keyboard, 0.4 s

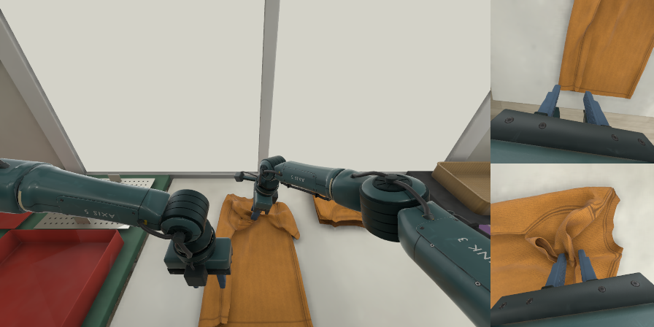R 31 549 497, -22 97 11, 5 -10 99, 24. L -75 456 225, 7 100 3, 100 -6 -5, 45. Base. Head 0 35. Camera 1357, 0 57 82, 100 0 0

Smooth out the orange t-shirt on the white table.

R> d8 r33 s2 i2 e2 j2 z4
